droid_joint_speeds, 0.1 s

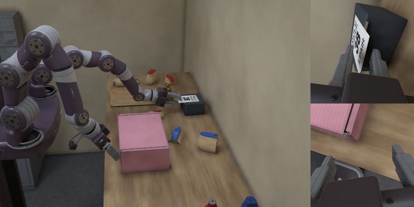R joints 16 4 31 134 -59 -25 17, 370 -191 159, 46 24 -85, 47 -88 0, 94. L joints 19 73 20 55 -21 -47 -79, 730 359 77, 97 6 -23, -22 -1 -97, 30. Torso joints 718. Base. Camera 421 -1293 949, 10 88 -47, 99 -11 0

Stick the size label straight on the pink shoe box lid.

[0.00, 0.00, 0.00, 0.00, 0.00, 0.00, 0.00, 0.00, 0.00, 0.09, -0.03, -0.08, -0.01, -0.05, 0.05, 0.69, 0.000, 0.000, 0.000, 0.00]
